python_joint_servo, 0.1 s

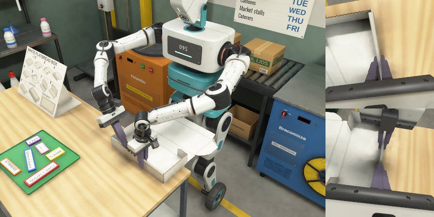R joints 83 24 -98 73 -69 56 -49, 546 -10 898, 1 52 -85, 100 -2 0, 0. L joints 88 19 -109 68 99 -68 -44, 550 102 848, 0 -7 -100, 100 -2 1, 9. Torso joints 392. Base. Camera 1119 747 1784, -60 -54 -59, -66 75 -2
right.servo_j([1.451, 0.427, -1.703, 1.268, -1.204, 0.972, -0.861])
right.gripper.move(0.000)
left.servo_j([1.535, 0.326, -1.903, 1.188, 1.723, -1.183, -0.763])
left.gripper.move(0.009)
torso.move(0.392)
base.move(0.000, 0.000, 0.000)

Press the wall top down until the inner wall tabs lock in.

right.servo_j([1.425, 0.409, -1.720, 1.239, -1.217, 0.967, -0.871])
right.gripper.move(0.003)
left.servo_j([1.533, 0.322, -1.901, 1.178, 1.729, -1.190, -0.776])
left.gripper.move(0.000)
torso.move(0.391)
